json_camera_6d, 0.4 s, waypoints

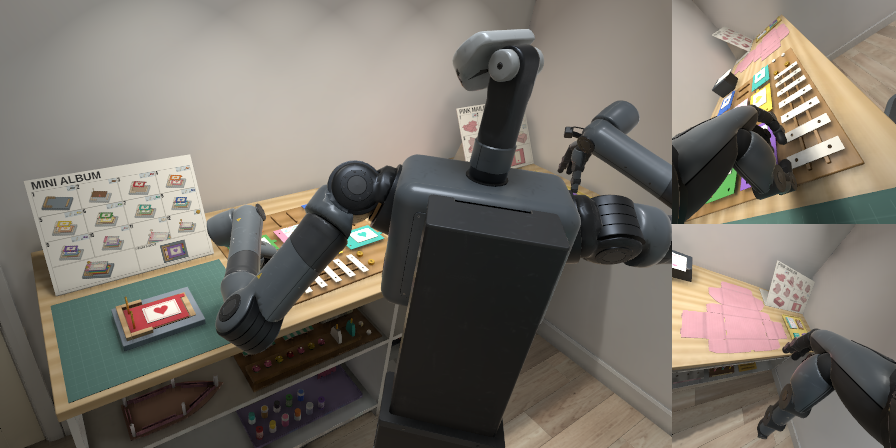R 617 -121 1246, -7 85 52, 21 -50 84, 96, tips 17 -13 122, 29 106 123, 6 107 125, -18 107 121. L -191 147 1273, -8 85 52, -70 33 -64, 12, tips 18 -27 107, 26 -66 109, 6 -44 75, -13 -40 67. Base. Camera 847, 7 -85 -52
{"right": {"position": [0.617, -0.121, 1.246], "rotation": [-0.974, -0.171, 0.147, 0.215, -0.500, 0.839], "gripper": 0.096, "thumb": [0.017, -0.013, 0.122], "index": [0.029, 0.106, 0.123], "middle": [0.006, 0.107, 0.125], "ring": [-0.018, 0.107, 0.121]}, "left": {"position": [-0.191, 0.147, 1.273], "rotation": [0.710, 0.411, -0.571, -0.700, 0.326, -0.636], "gripper": 0.012, "thumb": [0.018, -0.027, 0.107], "index": [0.026, -0.066, 0.109], "middle": [0.006, -0.044, 0.075], "ring": [-0.013, -0.040, 0.067]}, "base": [0.000, 0.000, 0.000]}

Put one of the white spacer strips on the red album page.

{"right": {"position": [0.617, -0.121, 1.246], "rotation": [-0.974, -0.171, 0.147, 0.215, -0.500, 0.839], "gripper": 0.096, "thumb": [0.017, -0.013, 0.122], "index": [0.029, 0.106, 0.124], "middle": [0.006, 0.107, 0.125], "ring": [-0.018, 0.107, 0.121]}, "left": {"position": [-0.194, 0.170, 1.287], "rotation": [0.698, 0.414, -0.584, -0.712, 0.325, -0.622], "gripper": 0.012, "thumb": [0.017, -0.026, 0.107], "index": [0.026, -0.066, 0.108], "middle": [0.006, -0.044, 0.075], "ring": [-0.013, -0.039, 0.067]}, "base": [0.000, 0.000, 0.000]}
